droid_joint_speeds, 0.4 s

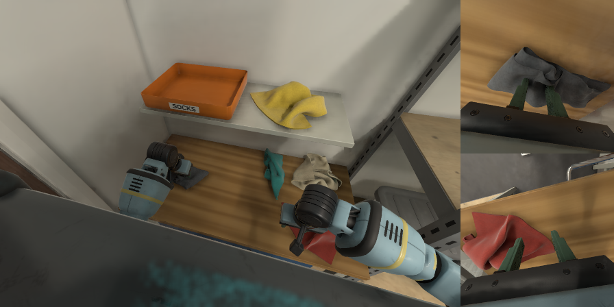R joints 50 31 -71 116 41 -97 73, 353 -113 871, 18 -1 -98, 0 100 -1, 52. L joints 20 13 0 96 12 -88 3, 480 325 828, 35 1 -94, -3 100 0, 32. Torso joints 519. Base. Head 15 47. Camera 85 20 1443, 66 18 -73, 26 -97 0

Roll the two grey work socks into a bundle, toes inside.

[0.00, 0.00, 0.00, 0.00, 0.00, 0.00, 0.00, 0.53, -0.11, -0.08, -0.08, 0.18, -0.10, -0.06, 0.10, 0.71, 0.000, 0.000, 0.000, 0.000, 0.00, 0.00]
